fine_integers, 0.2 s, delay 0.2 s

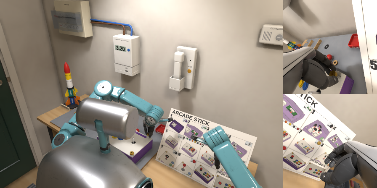R 444 -344 203, 0 0 -100, 96 -26 0, 25, tips 15 27 124, 24 67 126, 6 67 125. L 512 65 117, 0 0 -100, -52 -86 0, 13, tips 15 -33 124, 24 -61 126, 7 -61 125. Base. Camera -229 -458 842, 70 54 -46, 61 -79 -1
44351,-34384,20285,24940,19044,54,2476,1473,2711,12442,2387,6669,12582,606,6706,12519,51216,6526,11701,30254,-8431,55,1252,1506,-3312,12440,2371,-6056,12553,679,-6071,12513,0,0,0

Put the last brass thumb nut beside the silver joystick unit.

44353,-34397,20281,24941,19044,55,2456,1492,2719,12444,2389,6662,12584,610,6734,12552,51266,6258,11626,30255,-8425,57,0,1720,-4900,11951,2292,-5182,12274,636,-5374,12217,0,4,0
